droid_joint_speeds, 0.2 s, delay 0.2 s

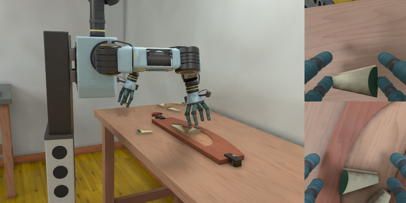R joints 92 8 -108 79 80 -85 -139, 511 -39 76, 18 -27 -95, -85 -53 -1, 87, tips 19 -52 131, 19 51 131, -19 52 131, -19 -52 131. L joints 65 102 -86 132 -89 88 122, 229 379 76, -34 -1 -94, -3 100 0, 56, tips 19 36 131, 19 -36 131, -19 -37 131, -19 38 131. Torso joints 723. Base. Camera -55 -1204 453, 27 94 -22, 96 -27 3

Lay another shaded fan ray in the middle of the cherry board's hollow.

[0.00, 0.00, 0.00, 0.01, 0.00, 0.00, 0.00, 0.22, 0.000, 0.000, 0.000, 0.000, 0.000, 0.000, 0.000, 0.000, 0.000, 0.000, 0.000, 0.000, 0.00, 0.00, 0.00, 0.00, 0.00, 0.00, 0.00, 0.49, 0.000, 0.000, 0.000, 0.000, 0.000, 0.000, 0.000, 0.005, 0.000, 0.000, -0.005, -0.004, 0.000, 0.043, -0.005, 0.00]
